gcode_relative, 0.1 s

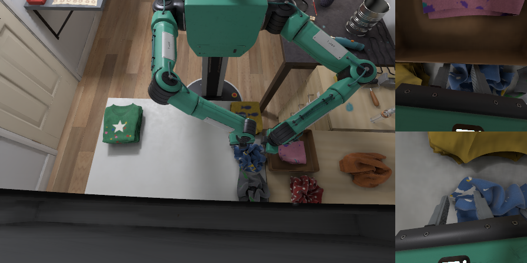R 561 103 32, 0 -1 -100, -10 99 -1, 46. L 573 233 32, 0 -9 -100, 99 -16 1, 39. Base. Camera 865 -86 970, -37 -2 -93, -2 100 -1

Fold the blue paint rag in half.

T1 G91 G1 X0.0 Y0.6 Z-4.0 A-0.1 B0.1 C0.4 S46.1
T2 G91 G1 X-0.3 Y0.0 Z-3.9
